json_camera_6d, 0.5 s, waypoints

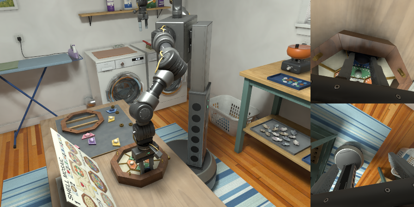R -99 -639 1925, 5 89 46, 37 -44 82, 110. L -37 291 1005, 4 89 46, -88 25 -40, 33. Base. Camera 763, -5 -89 -46
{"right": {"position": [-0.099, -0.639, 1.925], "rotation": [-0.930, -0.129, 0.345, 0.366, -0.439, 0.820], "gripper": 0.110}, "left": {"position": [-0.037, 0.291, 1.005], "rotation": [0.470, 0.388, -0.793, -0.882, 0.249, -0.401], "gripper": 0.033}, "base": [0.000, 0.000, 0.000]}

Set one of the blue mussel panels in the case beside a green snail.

{"right": {"position": [-0.099, -0.639, 1.924], "rotation": [-0.930, -0.129, 0.345, 0.366, -0.440, 0.820], "gripper": 0.110}, "left": {"position": [-0.037, 0.294, 1.006], "rotation": [0.472, 0.390, -0.791, -0.881, 0.250, -0.402], "gripper": 0.043}, "base": [0.000, 0.000, 0.000]}
